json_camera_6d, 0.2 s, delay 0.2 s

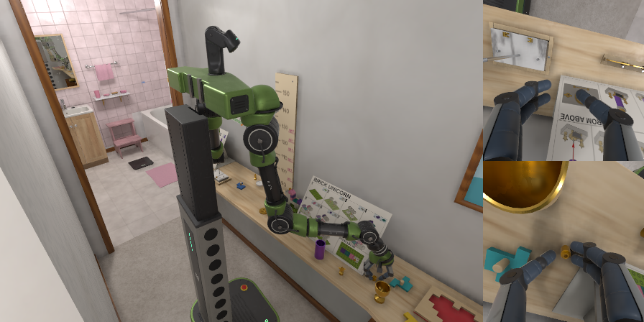R 572 491 1155, 4 88 47, -92 -15 37, 21, tips 0 -20 145, 12 19 147, -12 18 147. L -228 -74 2000, 5 88 47, -70 -31 65, 37, tips 0 28 146, 12 -27 147, -12 -27 146. Base. Camera 1893, -5 -88 -47
{"right": {"position": [0.572, 0.491, 1.155], "rotation": [-0.394, 0.450, -0.801, -0.918, -0.151, 0.367], "gripper": 0.021, "thumb": [0.000, -0.020, 0.145], "index": [0.012, 0.019, 0.147], "middle": [-0.012, 0.018, 0.147]}, "left": {"position": [-0.228, -0.074, 2.000], "rotation": [-0.714, 0.359, -0.601, -0.698, -0.308, 0.646], "gripper": 0.037, "thumb": [0.000, 0.028, 0.146], "index": [0.012, -0.027, 0.147], "middle": [-0.012, -0.027, 0.146]}, "base": [0.000, 0.000, 0.000]}

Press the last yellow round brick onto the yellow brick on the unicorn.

{"right": {"position": [0.572, 0.491, 1.156], "rotation": [-0.395, 0.449, -0.801, -0.918, -0.150, 0.368], "gripper": 0.012, "thumb": [0.000, -0.016, 0.145], "index": [0.012, 0.014, 0.147], "middle": [-0.012, 0.013, 0.146]}, "left": {"position": [-0.228, -0.074, 2.000], "rotation": [-0.714, 0.359, -0.601, -0.698, -0.308, 0.646], "gripper": 0.037, "thumb": [0.000, 0.028, 0.146], "index": [0.012, -0.027, 0.147], "middle": [-0.012, -0.027, 0.146]}, "base": [0.000, 0.000, 0.000]}
